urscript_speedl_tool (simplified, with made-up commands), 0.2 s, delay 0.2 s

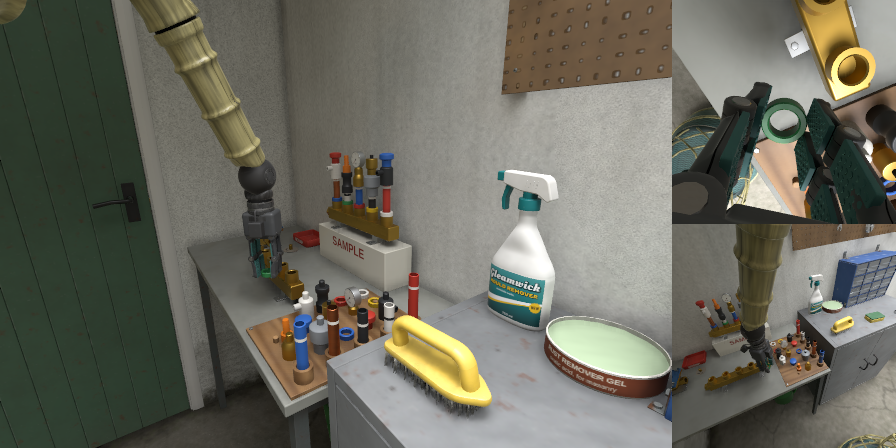R -186 338 799, 1 100 -1, 98 -1 -18, 32. Camera 449, -1 28 96, 100 4 0

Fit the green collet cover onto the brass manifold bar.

speedl(in_tool([0.195, -0.159, -0.089, 0.01, 0.00, 1.09]), a=5)
rq_move(203)
